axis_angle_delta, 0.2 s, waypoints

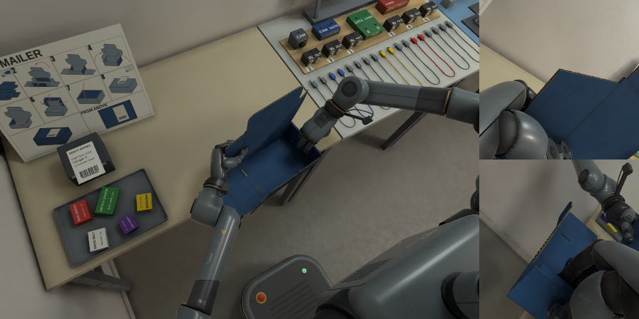R 481 -163 902, -1 8 -100, -15 99 8, 4, tips 17 39 121, 25 60 122, 6 60 121, -13 42 62. L 549 46 962, 9 -98 -19, -100 -8 -4, 0, tips 17 -40 123, 24 -53 124, 6 -53 125, -13 -53 119. Base. Camera 213 316 1791, 34 -26 -90, -49 -87 7

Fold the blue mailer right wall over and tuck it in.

right position: 0.1 0.1 0.2; rotation: 0.99 0.16 -0.03 8.1; gripper: 0.0; thumb: 0.4 2.7 -1.4; index: -0.1 -0.9 -0.3; middle: 0.0 -0.8 -0.3; ring: 0.0 0.0 -0.3
left position: -0.1 -0.2 -0.1; rotation: 0.21 0.94 -0.27 0.2; thumb: 0.4 -2.9 -1.4; index: -0.1 1.7 -0.8; middle: 0.0 1.1 -0.5; ring: 0.0 0.3 -0.1
base: 0.0 0.0 0.0
